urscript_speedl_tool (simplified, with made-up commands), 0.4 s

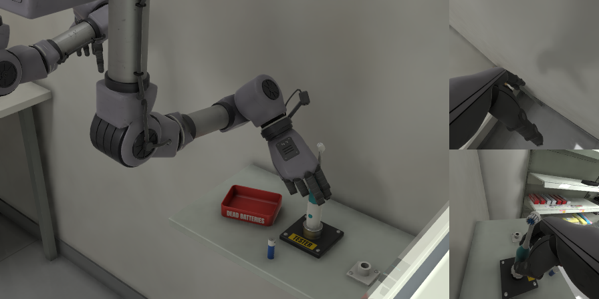R 194 692 998, 41 91 13, 28 1 -96, 33, tips 15 23 124, 23 71 125, 5 71 125, -11 40 66, -27 37 59. L -338 622 1495, 2 100 5, 40 4 -92, 96, tips 15 12 123, 26 -105 124, 5 -106 125, -16 -106 122, -40 -102 103. Base. Camera 818, 0 52 86, 100 -1 0

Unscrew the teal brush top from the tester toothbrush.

right: speedl(in_tool([-0.002, -0.002, -0.004, -0.51, 0.01, 1.09]), a=5)
right: rq_move(167)
right: set_thumb([0.000, 0.000, 0.000])
right: set_index([0.000, 0.000, 0.000])
right: set_middle([0.000, 0.000, 0.000])
right: set_ring([0.000, 0.000, 0.000])
right: set_little([0.000, 0.000, 0.000])
left: speedl(in_tool([0.000, 0.000, 0.000, 0.00, 0.00, 0.00]), a=5)
left: rq_move(0)
left: set_thumb([0.000, 0.000, 0.000])
left: set_index([0.000, 0.000, 0.000])
left: set_middle([0.000, 0.000, 0.000])
left: set_ring([0.000, 0.000, 0.000])
left: set_little([0.000, 0.000, 0.000])
set_base([0.000, 0.000, 0.000])
